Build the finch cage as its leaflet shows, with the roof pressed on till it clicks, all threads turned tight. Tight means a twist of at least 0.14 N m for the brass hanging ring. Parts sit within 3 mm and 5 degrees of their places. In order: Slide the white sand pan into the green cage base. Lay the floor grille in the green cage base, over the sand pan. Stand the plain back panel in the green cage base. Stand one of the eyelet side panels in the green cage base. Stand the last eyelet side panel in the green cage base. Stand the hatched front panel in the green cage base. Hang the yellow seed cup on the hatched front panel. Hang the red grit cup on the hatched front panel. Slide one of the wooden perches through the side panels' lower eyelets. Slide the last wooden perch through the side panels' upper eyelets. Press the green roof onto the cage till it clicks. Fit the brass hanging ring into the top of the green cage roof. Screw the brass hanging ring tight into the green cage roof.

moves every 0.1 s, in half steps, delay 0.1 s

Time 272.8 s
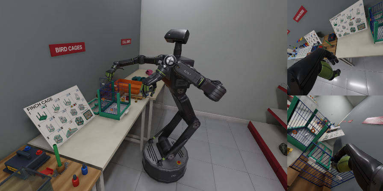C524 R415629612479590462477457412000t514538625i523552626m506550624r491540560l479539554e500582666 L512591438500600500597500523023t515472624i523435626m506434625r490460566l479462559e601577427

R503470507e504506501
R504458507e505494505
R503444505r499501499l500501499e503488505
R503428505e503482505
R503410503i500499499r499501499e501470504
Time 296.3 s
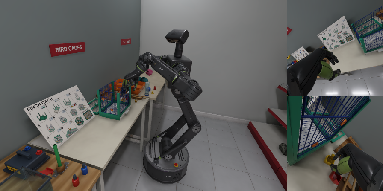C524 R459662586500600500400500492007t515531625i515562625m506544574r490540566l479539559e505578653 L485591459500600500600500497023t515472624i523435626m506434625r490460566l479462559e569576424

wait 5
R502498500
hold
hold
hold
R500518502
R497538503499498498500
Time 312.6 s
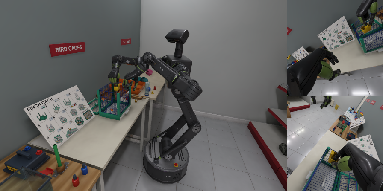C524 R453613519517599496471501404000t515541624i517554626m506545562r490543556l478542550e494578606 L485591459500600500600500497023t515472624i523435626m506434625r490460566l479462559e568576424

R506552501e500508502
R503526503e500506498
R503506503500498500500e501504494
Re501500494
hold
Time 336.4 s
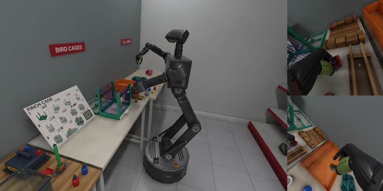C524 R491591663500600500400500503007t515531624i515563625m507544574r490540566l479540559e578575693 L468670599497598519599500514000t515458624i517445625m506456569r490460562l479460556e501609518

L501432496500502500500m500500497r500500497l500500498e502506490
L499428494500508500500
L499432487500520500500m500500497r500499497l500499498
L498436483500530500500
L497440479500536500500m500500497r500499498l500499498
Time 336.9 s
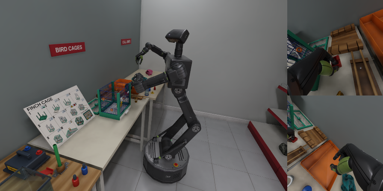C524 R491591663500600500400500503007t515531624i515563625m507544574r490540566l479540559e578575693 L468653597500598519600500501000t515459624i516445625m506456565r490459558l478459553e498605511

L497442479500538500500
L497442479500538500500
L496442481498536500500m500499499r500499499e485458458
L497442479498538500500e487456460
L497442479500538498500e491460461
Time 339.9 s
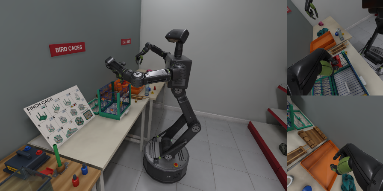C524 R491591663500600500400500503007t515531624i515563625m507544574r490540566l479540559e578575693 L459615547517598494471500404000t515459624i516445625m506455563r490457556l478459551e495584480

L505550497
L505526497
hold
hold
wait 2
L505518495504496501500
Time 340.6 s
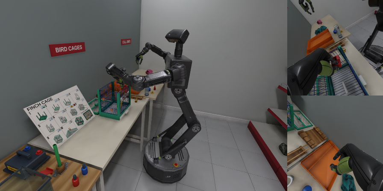C524 R491591663500600500400500503007t515531624i515563625m507544574r490540566l479540559e578575693 L459622547517598494471499404000t515459624i516445625m506455563r490457556l478459551e496588480

L508542492508494502500
L511558488508492500500e519534474
L513562489508490500500
L514562491508490500500
L512556491508492500500
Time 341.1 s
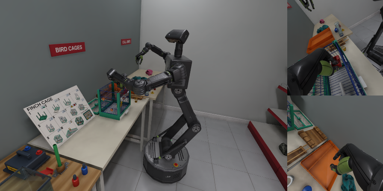C524 R491591663500600500400500503007t515531624i515563625m507544574r490540566l479540559e578575693 L461635545517599501478505403000t515459624i516445625m506455563r490457556l478459551e501597473

L516538492506494499500
L518520492
L520510494
L516512493
L510516494
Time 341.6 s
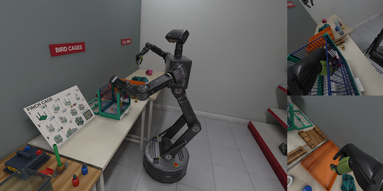C524 R491591663500600500400500503007t515531624i515563625m507544574r490540566l479540559e578575693 L465643544517598505482508402000t515459624i516445625m506455563r490457556l478459551e505602469

L505518497
hold
hold
hold
hold
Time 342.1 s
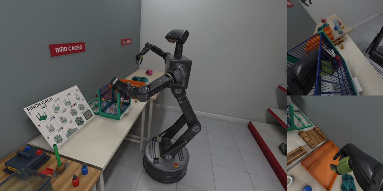C524 R491591663500600500400500503007t515531624i515563625m507544574r490540566l479540559e578575693 L466646543517598505482508402000t515459624i516445625m506455563r490457556l478459551e506603469

hold
Lt501495499i501505499
Lt501500500i500501500
L502500499t500502500i500498500
Lt500504500i499496500
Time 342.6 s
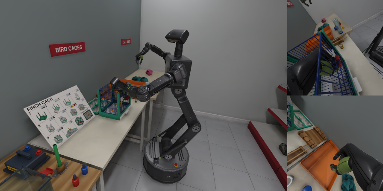C524 R491591663500600500400500503007t515531624i515563625m507544574r490540566l479540559e578575693 L466646543517598505482508402000t515460625i516445626m506455563r490457556l478459551e506603469

Lt500509499i499492499m500500502r500501502l500500502
Lt500508500i499493500m500499504r501504503l500501504
Li499497500m500500505r500501505l500501503
Lm500502508r500501503l501502505
Li500501500m500502506r500499505l501500503
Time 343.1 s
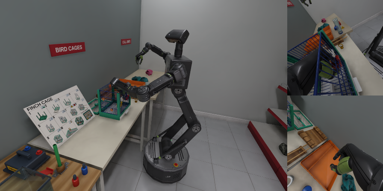C524 R491591663500600500400500503007t515531624i515563625m507544574r490540566l479540559e578575693 L466646543517598505482508402007t515469624i515437625m507455567r490459560l478460555e506603469

Lr500501505
Lm500500502l500500502
Lm500500502r500500502
Lr500500501
Rt500498501i500502501 Lr500500501
Rt499489502i500513502m499500511 Ll501501501
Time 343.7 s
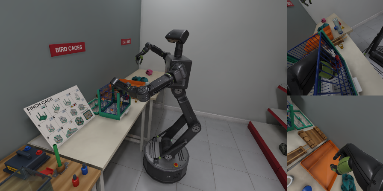C524 R491591663500600500400500503008t515531624i515563626m507544574r490540566l479540559e578575693 L466646543517598505482508402007t515469624i515438625m507457574r490460566l478460559e506603469

Rt499475502i503527502m498509531
Rt500464499i507532499m497536546
Rt501468497i507529497m500554538
Ri506518496m502546519
Rm502531503
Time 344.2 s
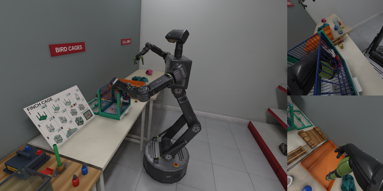C524 R491591663500600500400500503092t515491624i523603625m505593626r490540566l479540559e578575693 L466646543517598505482508402007t515469624i515438625m507457574r490460566l479461560e506603469

Rt500497499m501514499
hold
R501502494500498500500t500511501i500483501m500489499 L498484500
R499512487500492498500t500516502m500488500 L492462500
R498520483499488498500t500515501i500486501m500488500 L487434501
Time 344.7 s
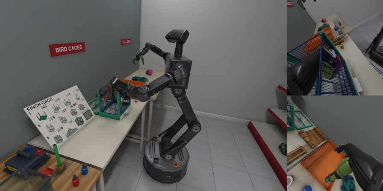C524 R491592662501600500400501500082t515498625i524592625m506596625r490540566l479540559e578575693 L465643544517598505482508402007t515469624i515438625m507457574r490460566l479461560e505602470

R498524481498488500500t500511500i500487500m500488500 L485408503e480454506
R497530477498484500500t499510499i500487500m500488500 L487386503e478442505
R495538468499478498500t499512500i500488500m500488500 L492372500e478438507
R495546462499474498500t500511500i500488500m500488500 L497384495501488502500i500499500e490450491
R493552459499472498500t500510500i500488500m500488500 L498414489504468507500e511468463
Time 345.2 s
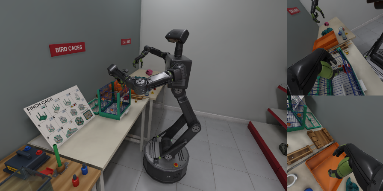C524 R489602655503600498402503483046t515516625i524574625m506579625r490540566l479540559e577575693 L462614544516599506484509402007t515469624i515438625m507457574r490460566l479461560e500588470

R491554459499470498500t500509500i500495500m500488500 L502448482508452510500t500501500e531486439
R492554455499468498500t500510500i500496500m500495500 L505470481509442512500
R492558455497468497500t500503500m500495500 L505486481509438512500t500502500i500499500
R490562455497468497500t500504500 L505490481509438512500t500501500
R490564455497466497500t500503499i500498499m500497499 L504490482509438512500t500501500i499498500
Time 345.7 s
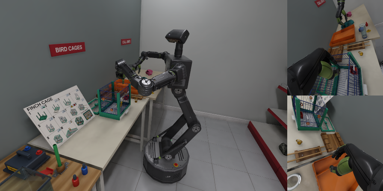C524 R486618644507600498411505455026t515526625i524566625m506567625r490540566l479540559e571572693 L461606540499599517534517407009t515471624i515436625m507457574r490460566l479461560e511586453

R490564455499466498500t501508498i499496499m500496499r500500498l500500498 L504490484509440512500
R491566453499466496500t500502500i500499500m500499500r499500500l500499500 L505492487509448512500i500499500
R491568451497464495500t500504499i500498500m500498499r500500499l500500499e433484488 L505492489506460510500t500501500
R490570448497462497500t500497501i500502501m500501501r500500501l500500501 L502494492505476505500
R488570448497462497500l501500501
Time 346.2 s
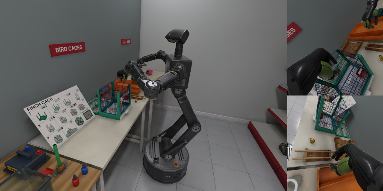C524 R483637631511599499431507428017t515531623i524563625m506564624r490540565l478539558e554568690 L461604537482596519566527430010t515471624i515435625m507457574r490460566l479461560e518586445

R490572448497462495500t500497501 L502498499500498500500
R490570448497462497500 L502498499
R491566451497464497500
R493564453499466498500
R493554459499470498500e439528463
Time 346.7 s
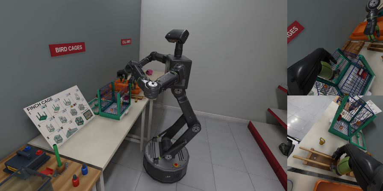C524 R480656618515599501459508409022t515528624i523565626m506565626r490540566l479539559e533574682 L461605537482596519567527430011t515472624i515435625m507457574r490460566l479461560e518586445

R495538470498478500500e457522472
R496522481498486500500e475516482
Re488508491
hold
hold
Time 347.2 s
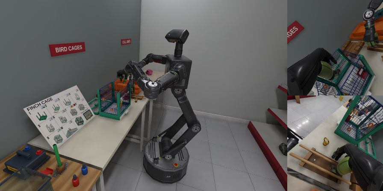C524 R478662613516599502470507405022t515528624i523565626m506565626r490540566l479539559e526577678 L461605537482596519567527430011t515472624i515435625m507457574r490460566l479461560e518586445

hold
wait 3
R502500500 L504500501
R501500502
hold
hold
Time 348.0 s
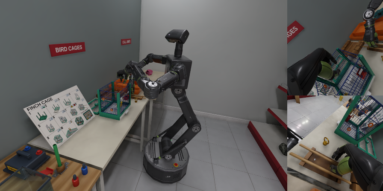C524 R478662614516599502470507405022t515528624i523565626m506565626r490540566l479539559e527577678 L461605537482596519567527430011t515472624i515435625m507457574r490460566l479461560e518586445

hold
R496516491
R492536484
R493542486
R497536493
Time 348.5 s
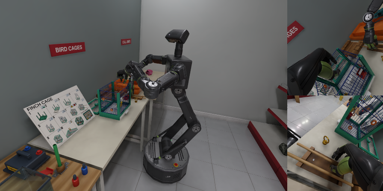C524 R477669612516599502470507405022t515528624i523565626m506565626r490540566l479539559e524581675 L461605537482596519567527430011t515472624i515435625m507457574r490460566l479461560e518586445

R500522498
R502506499500498502500
hold
hold
Rt500506500i500494500m500494500
hold
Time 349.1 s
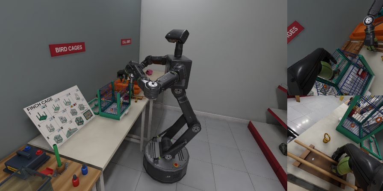C524 R477672611516599502471506405022t515528624i523565626m506565626r490540566l479539559e523583674 L462605537482596519567527430011t515472624i515435625m507457574r490460566l479461560e518586445

Ri500494500m500494500
Rt500505500i500494500m500494500
Rt500504500i500494500m500494500
Rt500505500i500497500m500496500
Rt500504498i499496498m500497498
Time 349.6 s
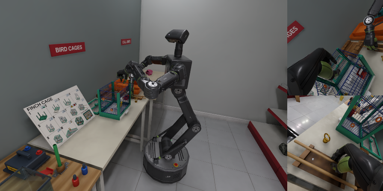C524 R476672611516599502471506405007t515535625i524557627m506557627r490540566l479539559e523583674 L461605537482596519567527430011t515472624i515435625m507457574r490460566l479461560e518586445

Rt501510496i499494497m500495496r500501498l500500498 L502498500
Rt501515494i498492496m500493495r500500497
Rr500500497l501500497
Rm499493497r500500497
Rr500500497l501501498
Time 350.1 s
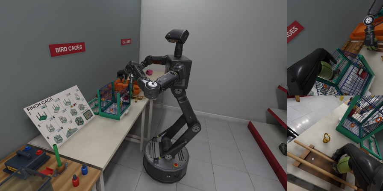C524 R476672611516599502471506405005t515536624i523556625m507556625r490540563l479539557e523583674 L461605537482596519567527430011t515472624i515435625m507457574r490460566l479461560e518586445

Rr500500497l500500498
hold
Rr500500497l500500498
R502494500 L503498503
R500474500 L512502519
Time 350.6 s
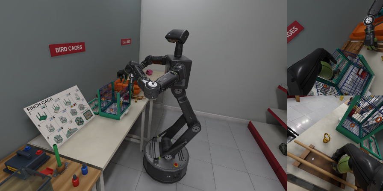C524 R476671611516599502471506405005t515536624i523556625m506556625r490540559l479540553e523583674 L461605538482596519567527430011t515472624i515435625m507457574r490460566l479461560e518586445

R500450500500502500500r500501498l500501498e503468507 L520506539
R500438500502510499500 L527508553
R501436502505520497500 L529508560
R501450506507536496500i499492498r499501499l500501499 L529508562
R498466508510548494500 L529510562
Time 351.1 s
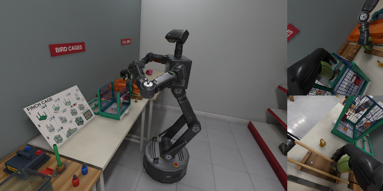C524 R476658612518598503457510410005t515536624i523557625m506556625r490541557l478541551e526573677 L467607551482596519567527430011t515472624i515435625m507457574r490460566l479461560e510589454

R499476506512554493500e507474506 L529510562e466508548
R497480503512554491500r500502499e505490503 L528508558
R495486503513554487500e493492494 L524506549
R496492501512554484500e484490488 L520506538
R496496499512554484500e486500491 L512502519
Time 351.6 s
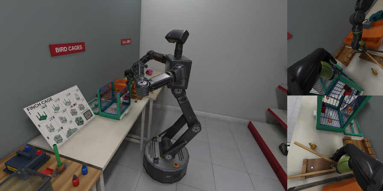C524 R475654614529596502422525443005t515536624i524556626m506556625r490543556l478542551e526568677 L473610566482596519567526430011t515472624i515435625m507457574r490460566l479461560e503591466

R496500499510554484500
R496500501508554485500
R496498501505556487500
R495500495505556489500
R495502486504556493500 L502496499
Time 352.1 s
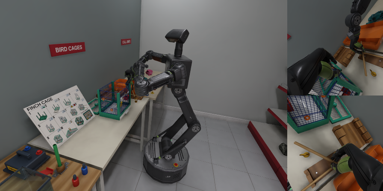C524 R474654614540591490409539489005t515536624i524556626m506556625r490543556l478542551e523569675 L474610567482596519567526430011t515472624i515435625m507457574r490460566l479461560e503592467

R491504475501554496500e474498478
R489506467500548498500
R490504471500538500500
R493502478500528502500
R498500489500514500500
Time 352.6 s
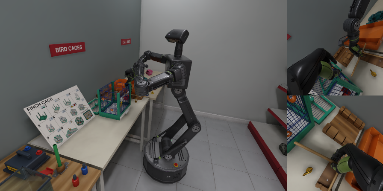C524 R471656607535590475412541525005t515536624i524556626m506556625r490543556l478542551e517569670 L474610566482596519567526430011t515472624i515435625m507457574r490460566l479461560e502592467

hold
R502498499
hold
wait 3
R502498492496502501500
R503500486493504503500t502513496i498492497m500494498
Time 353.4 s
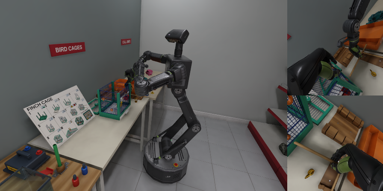C524 R471656606535590473413541526005t515536624i524556626m506556625r490543556l478542551e517570670 L474610567482596519567526430011t515472624i515435625m507457574r490460566l479461560e502592467

R502500482491506502500
R500498484493504503500
R500498484
R498498481498500501500
R497498479
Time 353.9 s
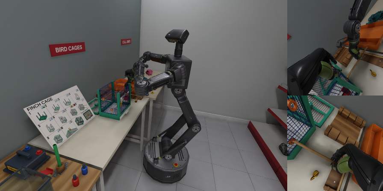C524 R471656601532589468413541526005t515536624i523556626m506556626r490543556l478542551e516571669 L474610567482596519567526430011t515472624i515435625m507457574r490460566l479461560e502592467

R496498481
R497496485
hold
hold
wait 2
R505496505
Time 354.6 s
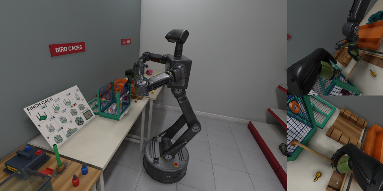C524 R470656599532589467413541526005t514536624i523556626m506556626r490543556l478542551e515571667 L474610567482596519567526430011t515472624i515435625m507457574r490460566l479461560e502592467

R509496514e507492506
R512496519e513492513
R512496519
R509496512
R503496505502502500500
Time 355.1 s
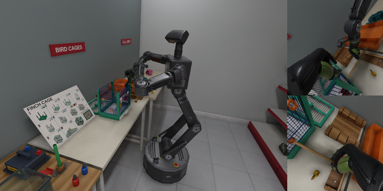C524 R472656603532589467413541526005t515536624i523556626m506556626r490543556l478542551e518570670 L474610566482596519567527430011t515472624i515435625m507457574r490460566l479461560e502592467

hold
hold
hold
hold
R500502492502498499500
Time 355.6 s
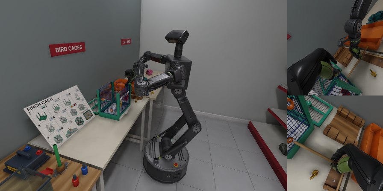C524 R472656603532589468413541527005t515536624i523556626m506556626r490543556l478542551e518570670 L474610566482596519567526430011t515472624i515435625m507457574r490460566l479461560e502592467

R497506485505498497500
R496504483
R497500485
R497496487
R497494487
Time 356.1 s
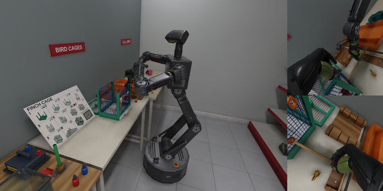C524 R471657600534589470413542527005t515536624i523556626m506556626r490543556l478542551e514571667 L474610566482596519567526430011t515472624i515435625m507457574r490460566l479461560e502592467

R497494485
R498494483
R499496487
hold
hold
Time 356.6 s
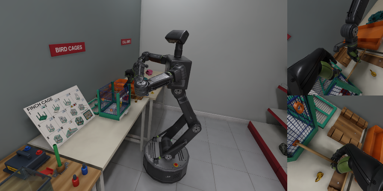C524 R470656597533589470413542527005t515536624i523556626m506556626r490543556l478542551e512571664 L474610566482596519567526430011t515472624i515435625m507457574r490460566l479461560e502592467

hold
hold
R497496487 L490498491496492493500
R492496471500500502500 L475500482490484483500
R492498463504500509500 L461500474484476474500
R494498466508500520500 L452500466479470466500
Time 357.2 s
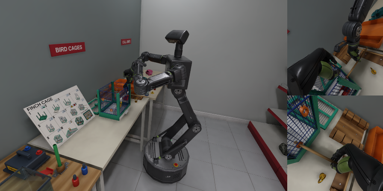C524 R468656592531590471412539528005t515536624i523556626m506556626r490543556l478542551e509571661 L469611563492599511576514437011t515472624i515435625m507457574r490460566l479461560e500589469

R497496469511500533500e480498471 L447500463476466462500
R503496470513500542500 L446502461477464460500
R504494472514500546500 L446506461477464460500
R502496472513500548500 L449516463476468462500
R500496467513500548500 L465546475482476473500
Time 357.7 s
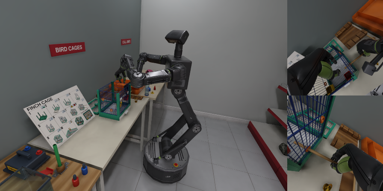C524 R466656585495598482405501530005t515536624i523556626m506556626r490543556l478542551e505574654 L456613552529596493589471465011t515472624i515435625m507457574r490460566l479461560e494581480

R498498463513502542500e471532442 L485578486489486485500
R491496449508502527500e470522433 L503598495495494495500
R484496439e475510441 L510598500498498500500
R483496443e482510446 L511594505
R488498456e488506464 L513588505
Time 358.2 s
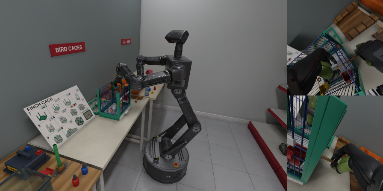C524 R462656572475596489407480531005t515536624i523556626m506556626r490543556l478542551e498580638 L455637551537593490588462473011t515472624i515435625m507457574r490460566l479461560e496591483

R495498476e494504482 L511568505
Re497500493 L507548504
L503524503
hold
hold
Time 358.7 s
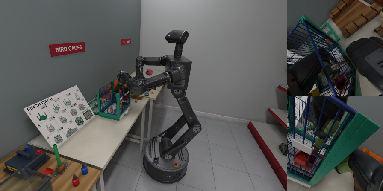C524 R462656569476596488407480531005t515536624i523556626m506556626r490543556l478542551e497580635 L456649552536593490589463473011t515472624i515435625m507457574r490460566l479461560e497597483

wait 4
L502496500
hold
hold
hold
L502512500
L502526500
